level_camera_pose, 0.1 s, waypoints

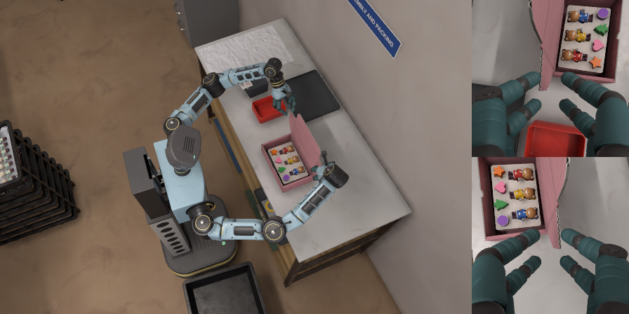R 316 1496 686, -5 86 51, 96 -9 25, 22, tips 19 -19 131, 19 20 131, -19 19 131, -19 -19 131. L 188 1496 994, 33 86 -40, -86 10 -50, 21, tips 18 19 131, 19 -18 131, -19 -19 131, -19 19 131. Base. Camera 2519, -3 89 45, 100 3 0
R579874422495586551596491525022t500500500i500500500m500500500r500500500 L547874499533586460414510450021t500500500i500500500m500500500r500500500 B500500500

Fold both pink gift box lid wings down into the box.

R581875423497586551596488524022t500501500 L549875499534586462414511450022i500499500r500501500
